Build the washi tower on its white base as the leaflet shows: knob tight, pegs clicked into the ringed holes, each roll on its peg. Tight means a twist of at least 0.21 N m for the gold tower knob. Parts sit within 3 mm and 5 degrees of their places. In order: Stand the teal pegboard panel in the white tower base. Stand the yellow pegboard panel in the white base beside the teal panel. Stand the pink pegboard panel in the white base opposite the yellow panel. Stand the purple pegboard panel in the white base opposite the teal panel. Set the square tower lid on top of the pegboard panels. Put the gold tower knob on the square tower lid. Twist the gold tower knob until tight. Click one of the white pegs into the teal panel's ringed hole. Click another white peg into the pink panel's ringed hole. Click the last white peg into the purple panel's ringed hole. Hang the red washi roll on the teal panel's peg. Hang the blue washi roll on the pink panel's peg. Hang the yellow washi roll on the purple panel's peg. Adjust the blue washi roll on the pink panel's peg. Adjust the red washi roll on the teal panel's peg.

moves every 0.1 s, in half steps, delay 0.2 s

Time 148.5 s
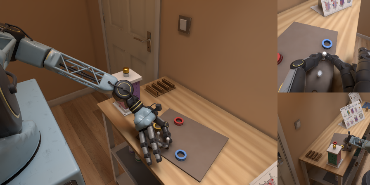C535 R526655377565564459450496414004t500485675i530611668m500512677r470608670e379556406

R500480500
R500468500
R498460504500498500500i500496502r500498501e492472498
R495454507503490505500e490450499
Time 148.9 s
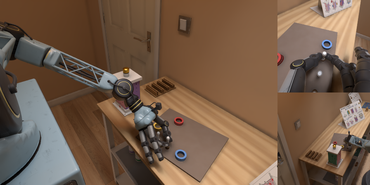C535 R526653377565564459450496414004t500485675i530602673m500512677r470600674e378554406

R492452509503482510500e500418504
R493448511504478511500e508394507
R492448514505478513500i500498501r500499500e516388504
R490448515505478513500e521388500
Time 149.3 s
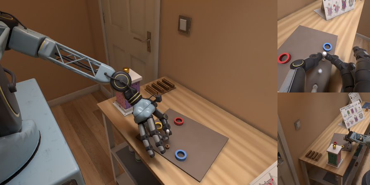C535 R524644378565567465456496410004t500485675i530599675m500512677r470599675e378542406

R488448516505476513500e517402493
R489450518503476512500r500498501e512414489
R488450519503474512500e503426485
R485448522504472514500e498436480
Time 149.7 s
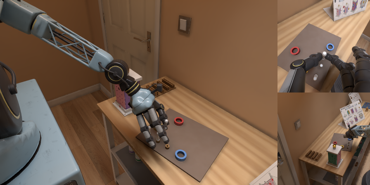C535 R522633382563575478472495404004t500485675i530597676m500512677r470597675e381519406

R478436534503464521500e495428475
R470426548502456527500e503410468
R463422560499450531500e516392463
R458424568496446533500e529384458
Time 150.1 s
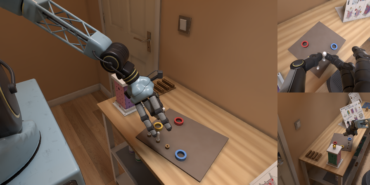C535 R518622388557582493494495400004t500485675i530597676m500512677r470596676e381504402

R455428577491444533500e533392458
R452434581489442532500e533414465
R449444587485442530500e532438475
R447452593482442529500e531458486
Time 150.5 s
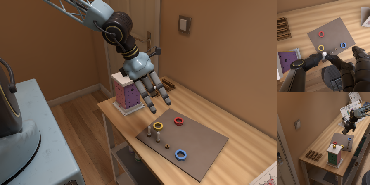C535 R509606402537593508533495406004t500485675i530597676m500512677r470595676e385481393

R445460597479444528500e529480497
R443468598476444526500e527498510
R441478601471444521500e521514520
R439488602470442520500e520528530
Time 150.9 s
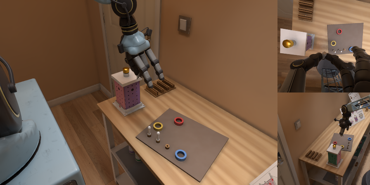C535 R497595421514599506570495428004t500485675i530597676m500512677r470595676e390472389

R439498602471442517500e519542537
R439508602469444514500e520554542
R439520602468444509500e514568545
R438532601468444505500e511580547
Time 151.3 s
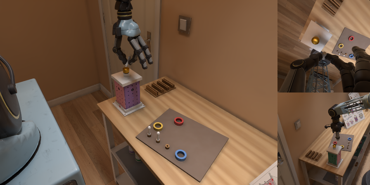C535 R484592442501599488593495464004t500485675i530597676m500512677r470595676e393477395

R441548594466444501500e505594545
R445562585467444498500e505606545
R454580573467444496500e501618541
R461594560470444492500e494622534
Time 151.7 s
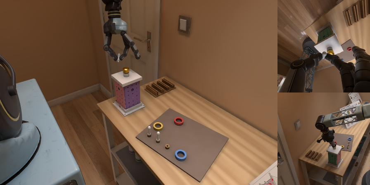C535 R471598463508593465600494506004t500485675i530597676m500512677r470595676e395494404

R471610542473448490500e488622523
R484620523480456489500e483616514
R500600500485468490500e480588505
R512566481492480493500
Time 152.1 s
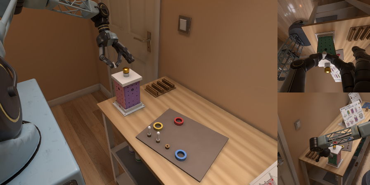C535 R462617476530582451588496546004t500485675i530597676m500512677r470595676e394520412

R519530473498490497500
R519510473
R514502480
R508500486
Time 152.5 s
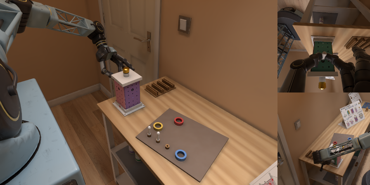C535 R464632474542576451579496561004t500485675i530597676m500512677r470595676e390532412

R505498493
hold
hold
hold
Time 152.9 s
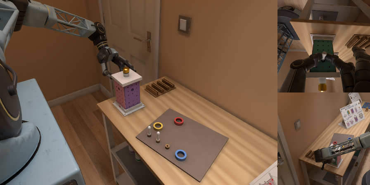C535 R466632470542577451579495561004t500485675i530597676m500512677r470595676e389530411

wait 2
R504498495500498500500
R505496493500496500500
R505496493
R505498493499498498500
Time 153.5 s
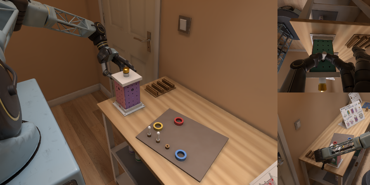C535 R467632470542576451579495561004t500485675i530597676m500512677r470595676e389530411

R506500494
R504498495
R504498495
R503500494
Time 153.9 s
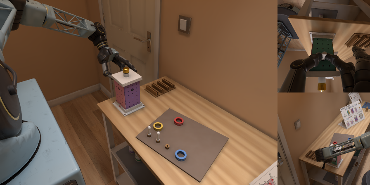C535 R468632469544576452578495563004t500485675i530597676m500512677r470595676e387529410

R503500494
R503500494
R503500494
R503500494
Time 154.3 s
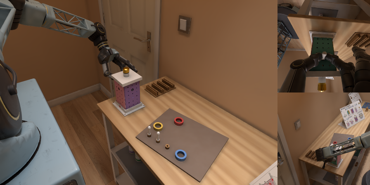C535 R468631468544576452578495563004t500485675i530597676m500512677r470595676e387528410

R503498494
R505498493
R505498493
R507500492
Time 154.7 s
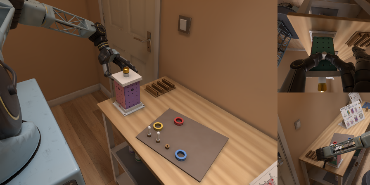C535 R469631467544576452578495563004t500485675i530597676m500512677r470595676e387528410

R507500492
R507500489
R509500488
R509500488
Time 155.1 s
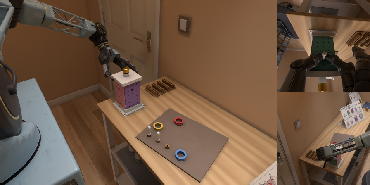C535 R470631466544576452578495563004t500485675i530597676m500512677r470595676e386527410

R511500487498500501500e496502498
R509498488
R508498486
R502498499
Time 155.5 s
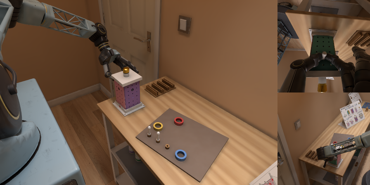C535 R470632465544576452577495563004t500485675i530597676m500512677r470595676e386527410

hold
hold
hold
hold
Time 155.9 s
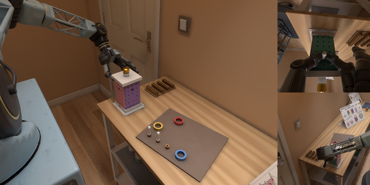C535 R470631465543576452578496563004t500485675i530597676m500512678r470595676e386527410

hold
R502500499
R500500500
R500498500
R498498501
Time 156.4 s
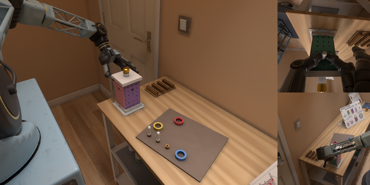C535 R470632465543576452578496563004t500485675i530597676m500512678r470595676e386528410

Ri500499500m500477489r500499500
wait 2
R502500499i500498500
R502500496t500510496i500499500m500483492
Rt500503499m500494498
Rt500499500i500502500m500501500
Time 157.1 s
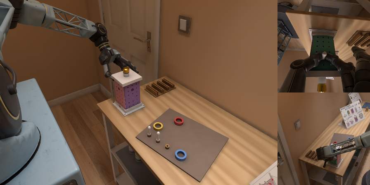C535 R470632465543576452578496563004t500485675i530595676m500512678r470594676e387528410

hold
Rt500499500i500501500
Rt500499500m500500499
Rt500497500m500502500
Rt500492500i500509495m500507500r500510495
Rt500492500i500517490m500508500r500517491
Rt500493500i500522486m500505500r500520488
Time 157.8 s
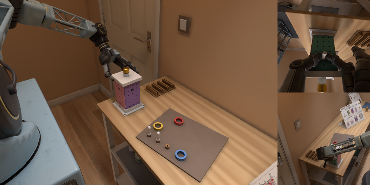C535 R470632465543576452578496563009t500483675i530596676m500515678r470594676e386527410

Rt500494501i500517488r500516489
Ri500513490r500515489
Ri500508494
Ri500505496r500507494
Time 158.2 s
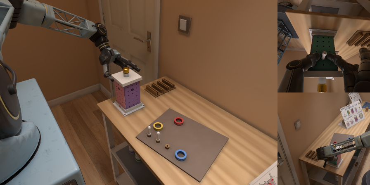C535 R470632465543576452578496563023t500476675i530616664m500522678r470613666e386527410

Ri500502498
hold
Ri500503497
Rt500499501i500503497
